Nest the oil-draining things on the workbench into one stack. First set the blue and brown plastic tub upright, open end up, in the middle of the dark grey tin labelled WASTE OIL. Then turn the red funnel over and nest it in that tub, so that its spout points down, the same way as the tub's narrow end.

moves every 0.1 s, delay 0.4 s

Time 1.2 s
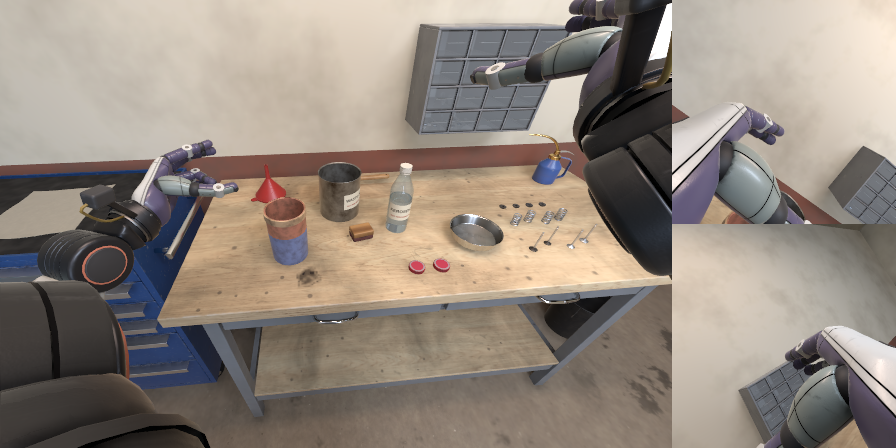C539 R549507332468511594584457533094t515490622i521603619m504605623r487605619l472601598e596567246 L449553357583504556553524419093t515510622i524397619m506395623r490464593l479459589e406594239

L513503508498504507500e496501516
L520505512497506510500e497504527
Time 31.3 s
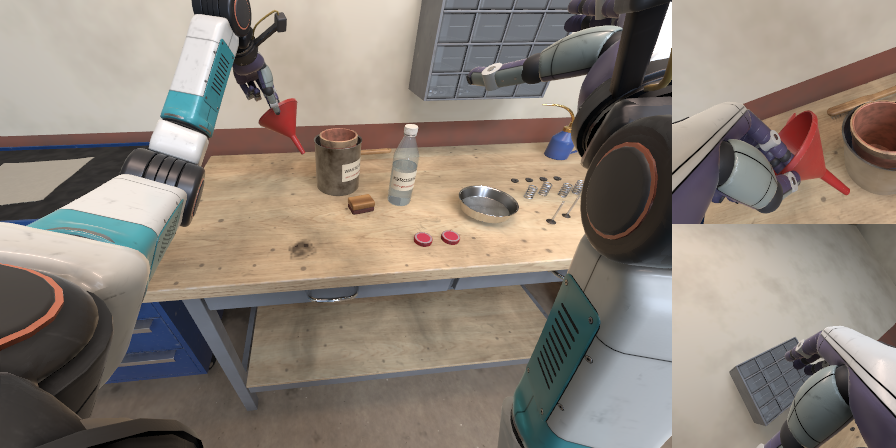C539 R548507330469511594584457533094t515490622i521603619m504605623r487605619l472602598e547593255 L465545422528596503527495404000t516460621i523447621m509448622r492472565l483469557e436552338

L536492505512503513500i497509497m496513493
L536499505511502512500
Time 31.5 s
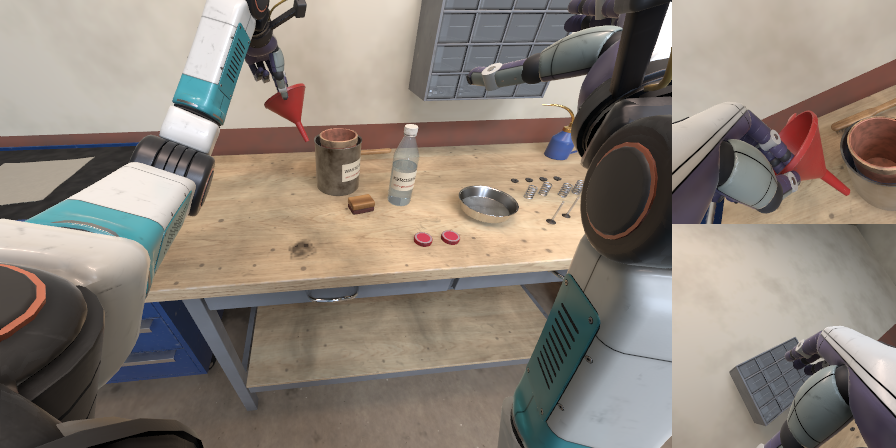C539 R548507330469511594584457533094t515490622i521603619m504605623r487605619l472602598e547593255 L470537423518598510525506403000t516460621i524447621m509448622r492472565l483469556e440548340

L535505505510502511500
L533510504509502510500
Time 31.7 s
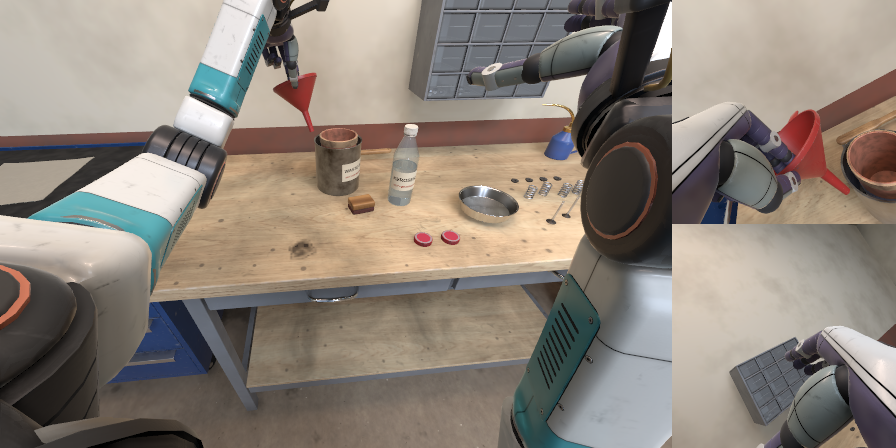C539 R548507330469511594584457533094t515490622i521603619m504605623r487605619l472602598e547593255 L477532425508598519522517404000t516460621i525447621m509447622r492471564l483469556e445546342

L529513504508502508500
L524512503507501507500
